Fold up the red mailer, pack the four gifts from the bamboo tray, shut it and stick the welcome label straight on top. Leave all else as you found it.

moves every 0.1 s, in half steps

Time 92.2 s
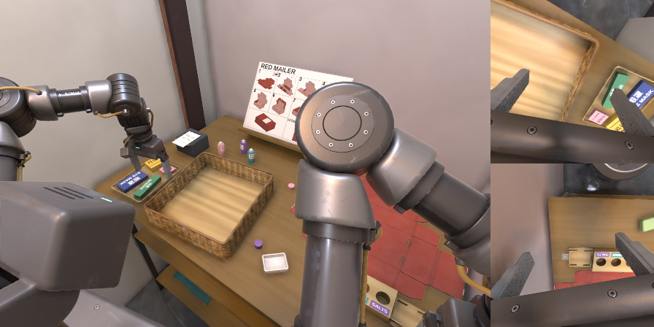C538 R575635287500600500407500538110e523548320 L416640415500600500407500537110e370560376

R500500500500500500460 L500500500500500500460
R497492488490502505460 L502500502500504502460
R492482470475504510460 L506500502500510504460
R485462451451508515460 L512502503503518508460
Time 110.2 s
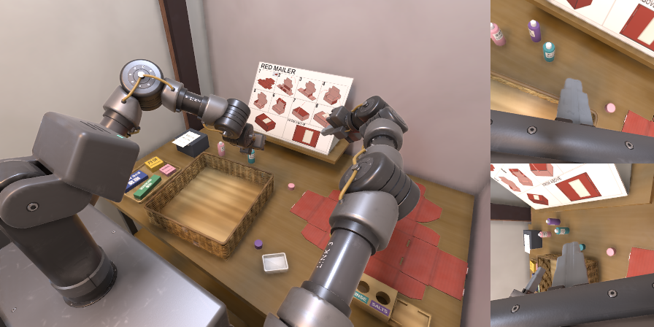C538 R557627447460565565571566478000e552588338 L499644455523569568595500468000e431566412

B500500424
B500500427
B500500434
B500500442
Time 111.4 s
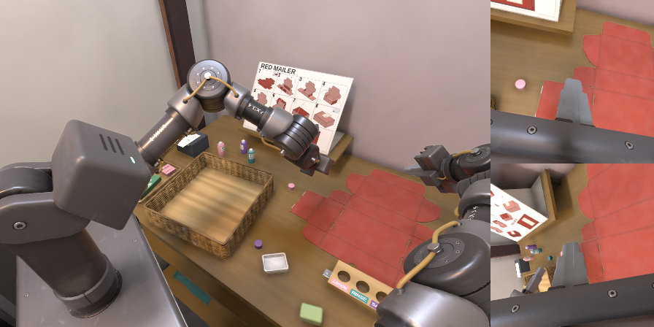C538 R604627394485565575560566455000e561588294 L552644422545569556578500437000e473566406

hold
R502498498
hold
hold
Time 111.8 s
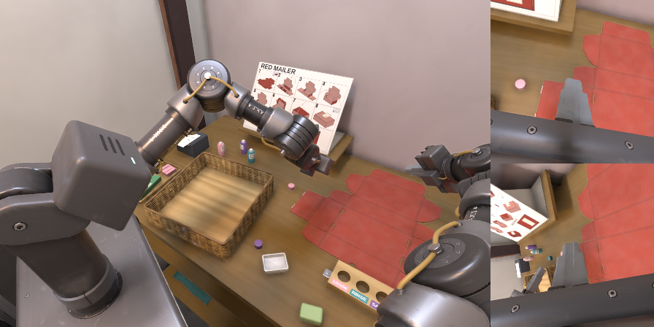C538 R604627394485564575560566455000e561588294 L552644422545569556578500437000e473566406

hold
hold
hold
R520518497497502488500 L502508504498500502500
R543538491496504474500 L505520510496500502500
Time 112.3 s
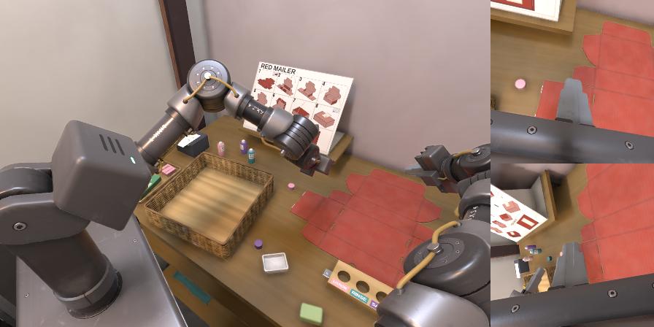C538 R605628394487565575561565454000e561589295 L552644422545570556578500437000e473566406

R571564485493508458500 L507530516494500504500
R591580480490512449500 L511536517494500504500
R600594469488514439500 L511540519492500507500
R602598461487514433500e515528487 L511546519490500507500e509540517
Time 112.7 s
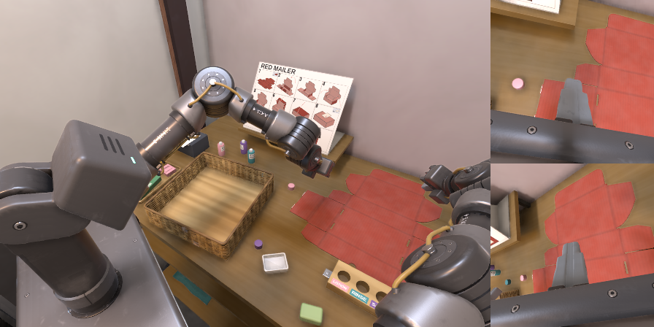C538 R621643390514569571575539447000e561591295 L554651425542574553578500437000e475571408

R595594453487512433500e521536479 L511542519492500507500e507546522
R581586452486512439500e521542481 L509536517494500506500
R563566456489510453500e519538479 L507528514494500504500
R540546467494508466500e517536483 L505520510496500502500
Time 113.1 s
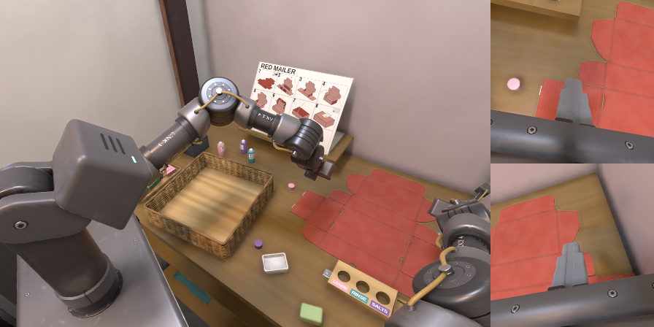C538 R638660381547562563579502439000e566598291 L557659429539578549578500437000e477579411

R523522480497506480500 L502510506
R506508494
R500498500500500498500
R498500500 L498500500
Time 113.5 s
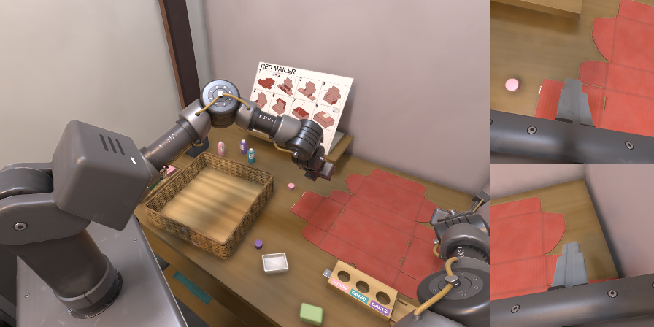C538 R641663379553559561578494437000e567601289 L557660430539579548578500437000e477580411

hold
R502510498 L502508504
R504524496 L511526509
R505546492e507542491 L517548517
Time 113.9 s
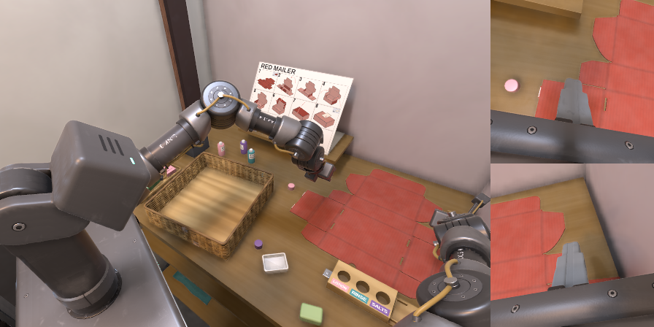C538 R641665378553559561578494438000e567603289 L558662430539578548578500437000e477582411

R507564489e509562489 L526568524e518562505
R509578487e507574489 L532582530e524582504
R509580487e502576498 L534588532
R507576487e496572500 L528584526
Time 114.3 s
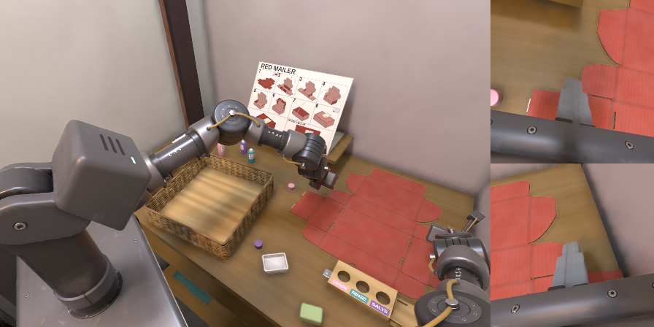C538 R642677376553559561578494438000e568616288 L563675435538579548578500437000e482596411

R504562494 L517570517500502500500
R498544498 L508552505
R496530500 L502538502
R498516500 L500522500e498526504
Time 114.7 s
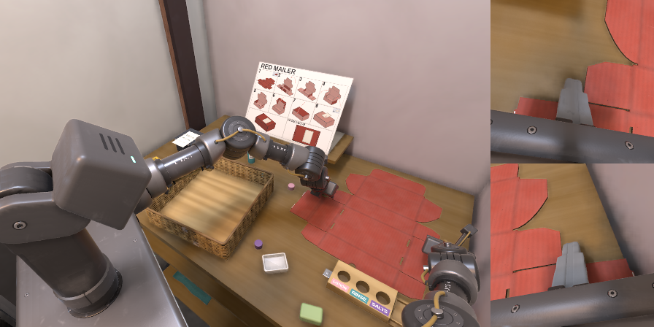C538 R643689375553559561578494438000e566625289 L566690438539579548578500437000e485606410

Le494512504
R500508500
hold
hold
